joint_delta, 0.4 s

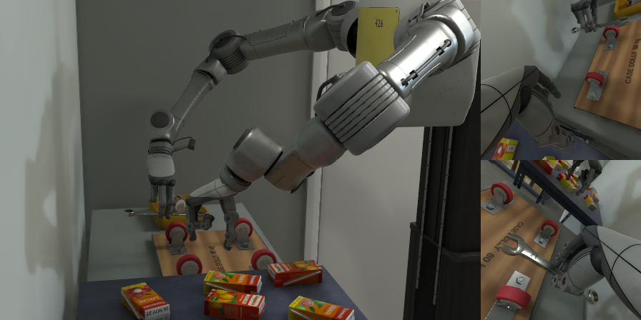R joints 60 59 -99 81 -36 31 82, 576 -213 934, 7 3 -100, 4 100 4, 12, tips 16 35 134, 25 63 135, 7 63 135, -11 47 60. L joints 59 58 -100 125 12 -45 75, 507 114 981, 0 0 -100, -77 63 0, 45, tips 12 -9 133, 16 -94 134, 7 -47 80, -11 -44 71. Torso joints 908. Base. Camera 688 1297 1445, -19 -95 -24, -98 19 2

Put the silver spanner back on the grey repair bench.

R496507447532527268689489t500528489i499486495m499488494r500500500 Lt500499500i500500500m500500499r500500500 B500500500
